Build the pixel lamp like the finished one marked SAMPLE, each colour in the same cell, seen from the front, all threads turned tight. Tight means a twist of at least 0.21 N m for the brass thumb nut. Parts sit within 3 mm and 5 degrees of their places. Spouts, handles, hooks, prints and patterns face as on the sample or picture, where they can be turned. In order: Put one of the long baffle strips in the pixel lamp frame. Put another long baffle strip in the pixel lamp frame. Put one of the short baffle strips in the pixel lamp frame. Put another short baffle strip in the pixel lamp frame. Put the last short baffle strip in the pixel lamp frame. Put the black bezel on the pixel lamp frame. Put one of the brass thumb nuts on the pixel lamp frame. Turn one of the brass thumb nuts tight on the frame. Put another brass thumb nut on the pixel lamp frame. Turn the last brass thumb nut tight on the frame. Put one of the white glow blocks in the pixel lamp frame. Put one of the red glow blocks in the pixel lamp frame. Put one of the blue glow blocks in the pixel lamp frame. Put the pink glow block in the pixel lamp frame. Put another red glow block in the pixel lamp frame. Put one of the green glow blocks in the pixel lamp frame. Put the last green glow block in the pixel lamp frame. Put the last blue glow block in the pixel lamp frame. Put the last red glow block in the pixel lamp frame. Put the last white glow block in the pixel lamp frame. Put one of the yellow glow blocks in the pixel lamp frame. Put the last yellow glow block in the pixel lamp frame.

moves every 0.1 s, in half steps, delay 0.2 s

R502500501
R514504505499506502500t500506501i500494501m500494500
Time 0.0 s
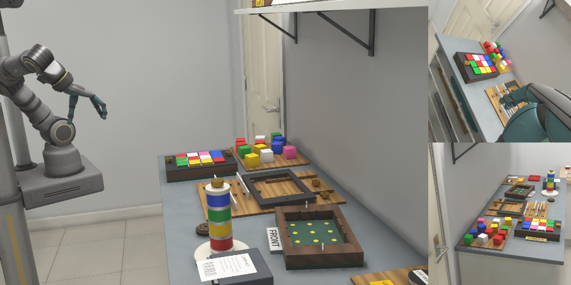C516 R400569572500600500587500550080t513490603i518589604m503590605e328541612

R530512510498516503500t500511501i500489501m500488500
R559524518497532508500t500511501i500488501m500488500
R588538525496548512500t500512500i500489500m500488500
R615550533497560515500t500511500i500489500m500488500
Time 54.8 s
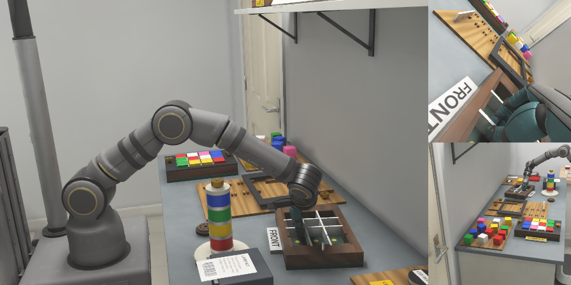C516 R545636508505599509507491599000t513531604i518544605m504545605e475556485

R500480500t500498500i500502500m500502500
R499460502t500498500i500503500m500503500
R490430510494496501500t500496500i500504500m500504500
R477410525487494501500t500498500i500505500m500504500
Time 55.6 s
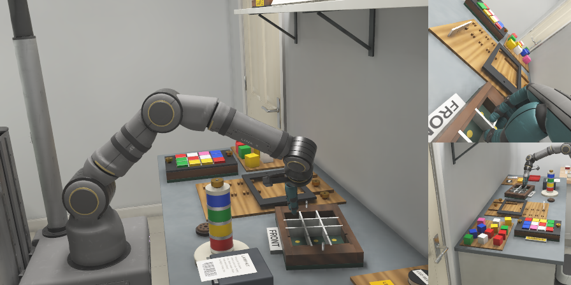C516 R542622512505600502505497600011t512527605i518550605m504551605e468547488

R395502612493570492500
R399508607499578492500
R414508590500570493500m499500500
R431506573502558491500e438484514
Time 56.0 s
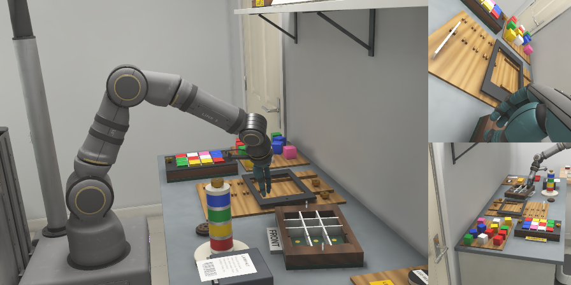C516 R524618531507599488532509594013t513527605i518552605m504552605e447534495

R446504560502548494500e454492518
R449506559502546494500
R448506561501546496500
R446506562499546494500
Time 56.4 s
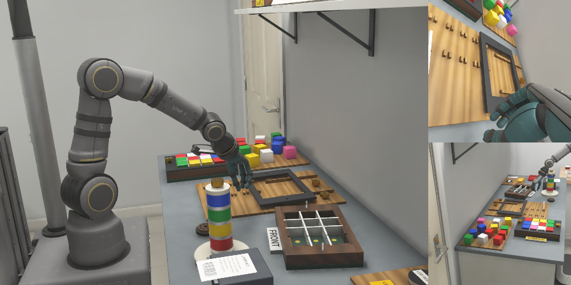C516 R510619545508599485565506575013t513526605i518552605m503552605e434530497

R448504561499546494500
R445508564499550492500e463512560
R438520571497556490500
R437532573497556490500
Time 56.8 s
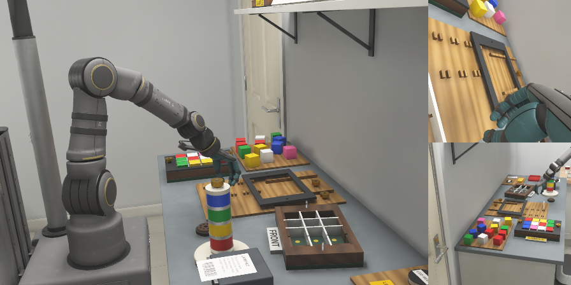C516 R501621556506598483584504555013t513526605i518552605m503552605e429531502

R454542553499542494500
R477544525500522497500
R495530504
hold
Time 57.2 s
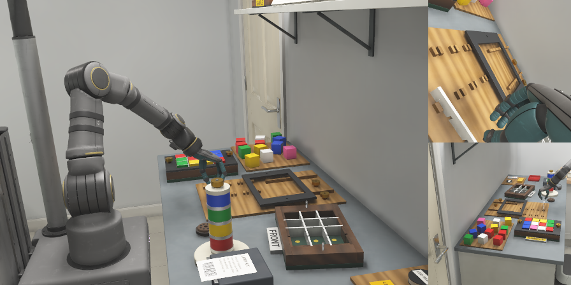C516 R490625568505598480597500525013t513526605i518552605m503552605e422536517

hold
hold
hold
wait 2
R504498498
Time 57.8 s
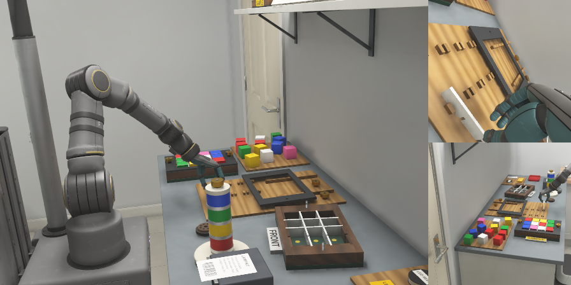C516 R489629569505598479597500523013t513526605i518552605m503552605e421538521

hold
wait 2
R501512498
R501524498
R501536498
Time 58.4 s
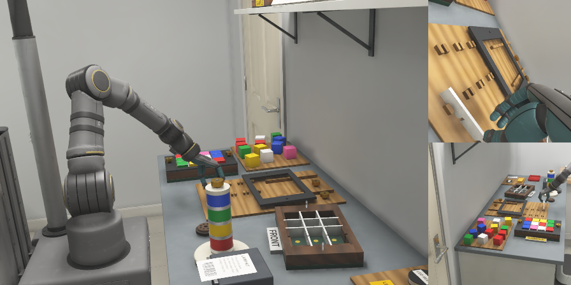C516 R490629569505598480597500523013t513526605i518552605m503552605e421538521

R501536498
R501530498
R500522497
R500512497
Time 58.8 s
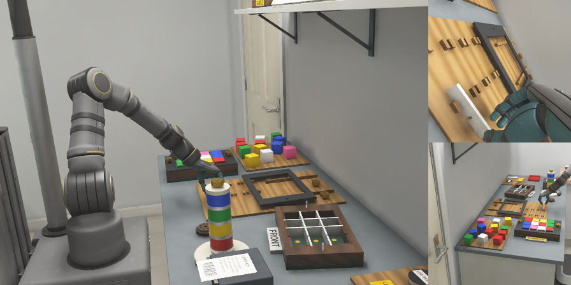C516 R490634569505598479597500523013t513526605i518552605m503552605e421540524

hold
R502500497
hold
hold
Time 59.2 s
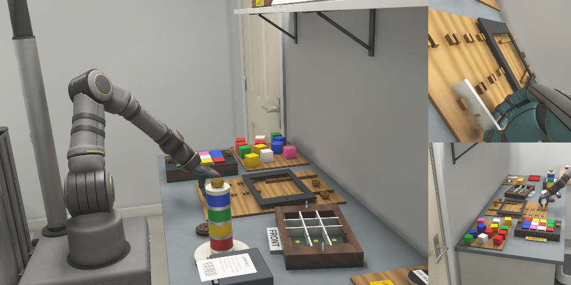C516 R489638569505598479597500523013t513526605i518552605m503552605e420541526

hold
Rt500503500i500497500m500498500
Rt500505500i500495500m500495500
Rt500505500
Rt500505500i500495500m500495500
Rt500505500i500495500m500495500
Rt500505500i500495500m500495500
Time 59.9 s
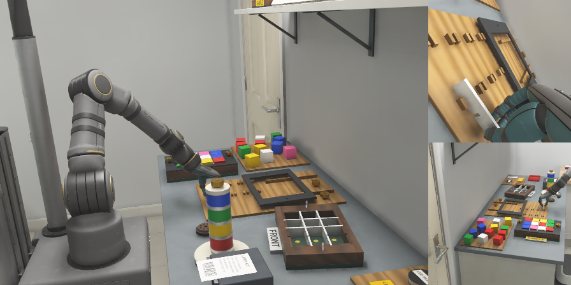C516 R490637569505598480597500523006t513530605i518548605m503549605e420541526

R501500498t500502499i499498499m501500500
Rt501507497i499496498m501499499
Rt501510496i499495497m501498498
Rt501509497
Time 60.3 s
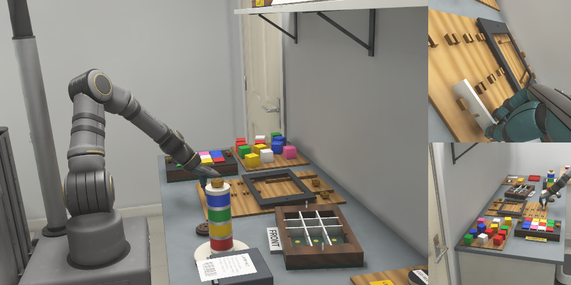C516 R490637569505598480597500523001t513532605i518545606m503545606e420541526

Rt501509497i500494498
Rm500497499
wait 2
R501484498
R501464498
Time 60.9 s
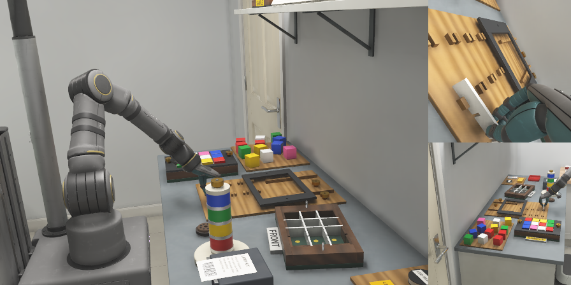C516 R490638569505598479597500523000t513533604i518545606m504546605e420541526

R504434498
R510414490502498501500
R533408465499490504500
R557418436497482508500
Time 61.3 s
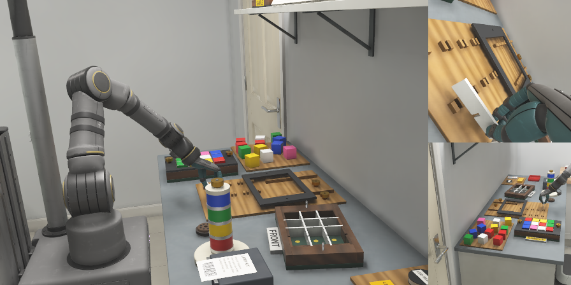C516 R490630569505598480597500523000t513533604i518545606m504546605e421539522

R583444407493474510500
R596468394493468510500
R602482389493466510500
R604488386493466510500
